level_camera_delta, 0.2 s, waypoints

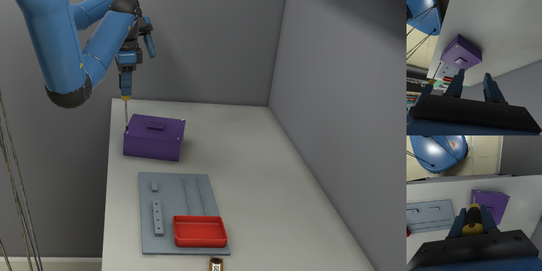R -166 512 1463, 4 99 13, -26 -12 96, 31. L -140 488 1740, 40 80 -44, 82 -9 57, 44. Base. Camera 735, 4 40 92, 99 -11 0

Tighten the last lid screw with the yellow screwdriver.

R501499498498445493469 L500500500 B500500500
